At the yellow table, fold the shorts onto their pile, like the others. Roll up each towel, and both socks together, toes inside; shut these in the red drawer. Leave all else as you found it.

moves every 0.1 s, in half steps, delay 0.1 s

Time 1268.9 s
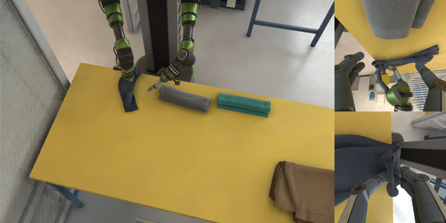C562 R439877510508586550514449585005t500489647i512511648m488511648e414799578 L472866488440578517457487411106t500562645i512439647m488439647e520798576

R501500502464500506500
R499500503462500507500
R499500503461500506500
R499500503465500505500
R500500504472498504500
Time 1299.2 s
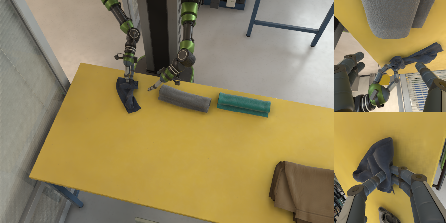C562 R433877501490584447517554583006t500483647i512507648m488507648e398796605 L472866488440578517457487411106t500562645i512439647m488439647e520798576

R498472489527498495500
R499474487527498495500
R498476485527498495500
R499478484526496496500
R498482482526496496500
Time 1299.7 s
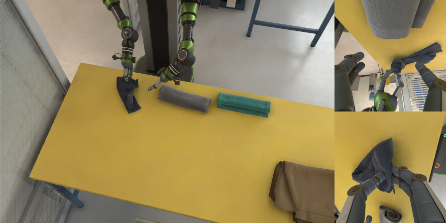C562 R433872499493593465517536592006t500484647i512508648m488507648e401797606 L472866488440578517457487411106t500562645i512439647m488439647e520798576

R498484482526494496500
R498484482527494495500m500489495
R498484482527494495500
R498486482527492495500
R497490481527492495500
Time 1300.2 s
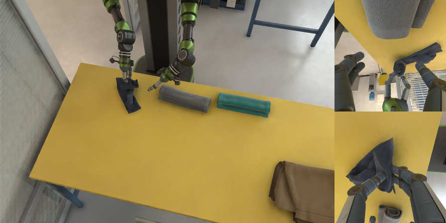C562 R433868495498599483515517597006t500484647i512508648m488508648e406798600 L472866488440578517457487411106t500562645i512439647m488439647e520798576

R499492479527492497500
R499496479527494497500
R498496478527494497500
R498498478527492497500
R499498477527492497500
